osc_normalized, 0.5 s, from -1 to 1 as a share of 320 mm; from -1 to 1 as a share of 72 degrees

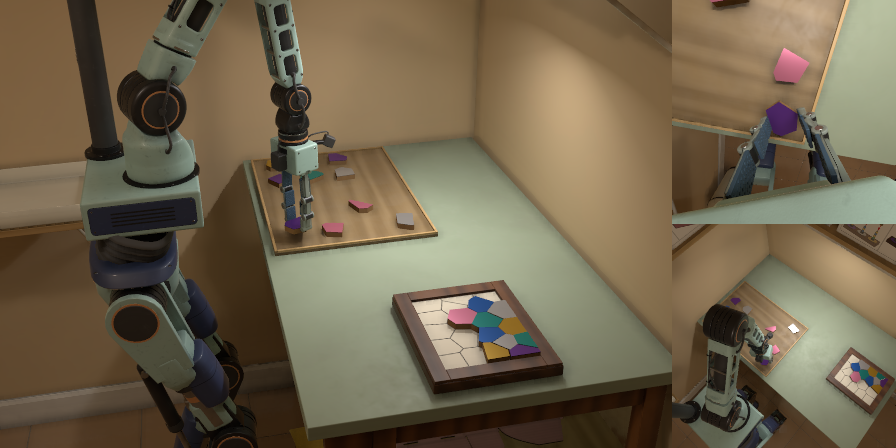R 308 96 62, 0 0 -100, 45 -89 0, 48. Base. Camera 89 -1541 907, 16 87 -47, 98 -20 -3

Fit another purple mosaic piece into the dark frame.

[0.140, -0.298, 0.081, 0.001, 0.004, -0.382, 0.38, 0.000, 0.000, 0.000]
